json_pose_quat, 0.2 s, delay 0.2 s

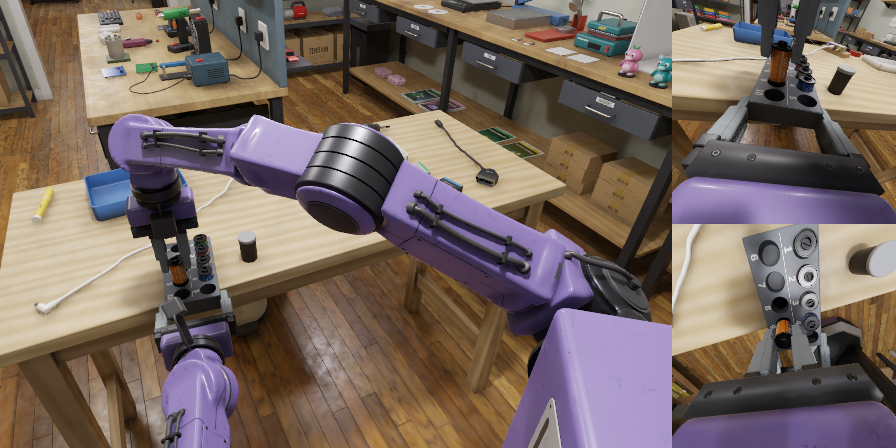R 642 -345 78, 0 0 -100, -85 -53 0, 24. L 604 -314 11, 52 -83 -21, -85 -53 0, 88. Camera 247 161 575, 19 -79 -58, -97 -24 0
{"right": {"position": [0.642, -0.345, 0.078], "rotation": [0.001, -0.875, 0.485, -0.001], "gripper": 0.024}, "left": {"position": [0.604, -0.314, 0.011], "rotation": [0.307, 0.679, -0.377, 0.550], "gripper": 0.088}}

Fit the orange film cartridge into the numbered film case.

{"right": {"position": [0.642, -0.345, 0.069], "rotation": [0.002, -0.875, 0.484, -0.001], "gripper": 0.018}, "left": {"gripper": 0.078}}
